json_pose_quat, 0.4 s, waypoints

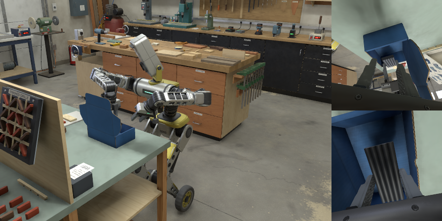R 458 4 908, 0 0 -100, -100 0 0, 49. L 470 212 978, 0 -70 -71, 86 -36 35, 40. Base. Camera 1608 1257 1650, -74 -56 -37, -60 80 1
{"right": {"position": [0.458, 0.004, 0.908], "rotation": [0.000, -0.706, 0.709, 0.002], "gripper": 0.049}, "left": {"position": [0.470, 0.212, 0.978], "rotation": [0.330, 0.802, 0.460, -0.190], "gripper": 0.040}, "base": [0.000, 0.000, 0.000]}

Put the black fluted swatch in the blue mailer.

{"right": {"position": [0.459, 0.003, 0.856], "rotation": [0.001, -0.709, 0.705, 0.001], "gripper": 0.041}}
